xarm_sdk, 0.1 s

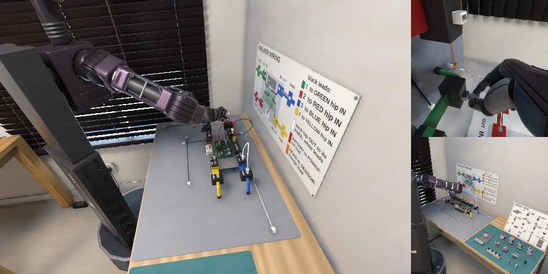R 495 -407 111, 58 -55 -60, 74 67 9, 1, tips 13 29 104, 14 49 106, 6 38 53, -9 36 47, -18 35 43. Base. Camera -259 -829 646, 64 49 -60, 56 -82 -8
arm.set_servo_cartesian([495.3, -407.4, 111.5, 171.4, 52.4, 125.5])
arm.set_gripper_position(15)
arm.move_thumb(12.6, 29.2, 104.3)
arm.move_index(13.9, 48.9, 105.5)
arm.move_middle(5.6, 37.5, 52.5)
arm.move_ring(-8.7, 36.2, 47.2)
arm.move_little(-18.1, 34.8, 42.7)
base.move(0.0, 0.0, 0.0)

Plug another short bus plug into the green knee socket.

arm.set_servo_cartesian([495.0, -406.9, 105.6, 159.7, 50.3, 113.3])
arm.set_gripper_position(0)
arm.move_thumb(16.1, 49.7, 95.8)
arm.move_index(17.2, 26.9, 95.5)
arm.move_middle(5.6, 37.6, 52.5)
arm.move_ring(-9.0, 35.6, 46.8)
arm.move_little(-17.8, 34.8, 42.6)
base.move(-0.1, 0.0, 0.0)
